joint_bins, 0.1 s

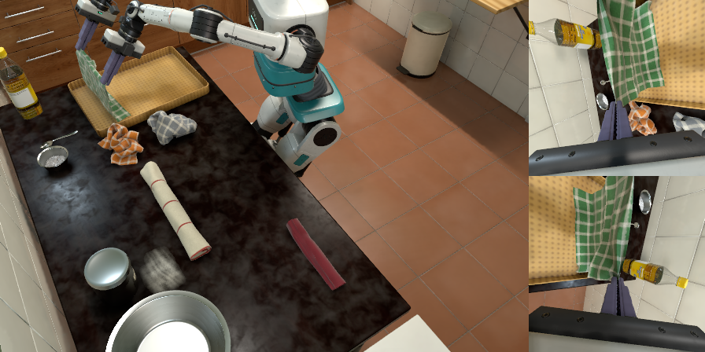R joints 93 32 -85 59 -96 56 -82, 757 -214 955, 62 23 -75, 71 26 66, 3. L joints 113 -7 -120 59 85 -70 -2, 676 12 955, 62 23 -75, -71 -25 -66, 2. Torso joints 275. Base. Camera 474 1325 1897, -17 -62 -77, -97 26 0

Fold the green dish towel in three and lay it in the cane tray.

125 124 128 121 128 124 125 1 124 127 126 124 125 131 128 0 128 128 128 128
